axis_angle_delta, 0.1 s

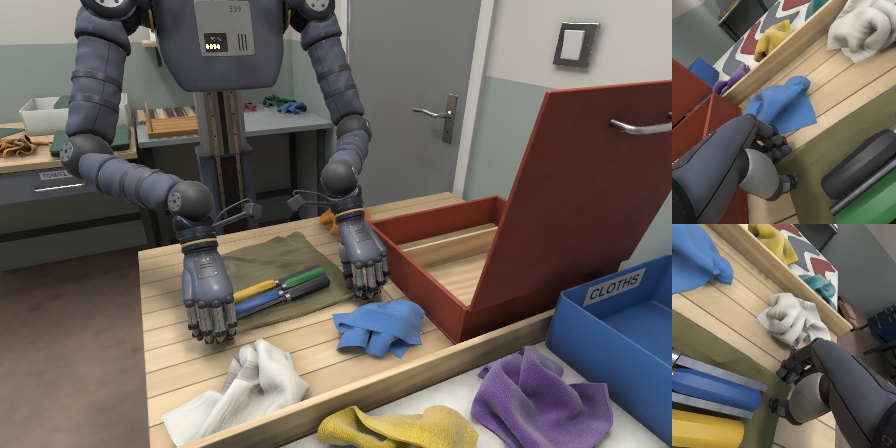R 583 -142 815, -2 0 -100, 100 -1 -2, 26, tips 15 26 124, 21 67 126, 4 66 126, -13 67 122, -28 68 109. L 578 114 815, -1 0 -100, -100 -4 1, 25, tips 15 -26 124, 21 -66 126, 4 -66 125, -12 -67 122, -28 -69 109. Base. Camera 1165 -195 1304, -81 37 -46, 41 91 1

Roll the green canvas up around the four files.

right position: 0.3 0.0 0.0; rotation: -0.07 0.16 0.99 0.2; gripper: 1.8; thumb: 0.0 0.4 0.0; index: 0.0 -0.6 0.0; middle: 0.0 -0.6 0.0; ring: 0.0 -0.5 0.0; little: 0.0 -0.5 0.0
left position: 0.3 0.0 0.0; gripper: 1.7; thumb: 0.0 -0.4 0.0; index: 0.0 0.6 0.0; middle: 0.0 0.5 0.0; ring: 0.0 0.5 0.0; little: 0.0 0.5 0.0
base: 0.0 0.0 0.0
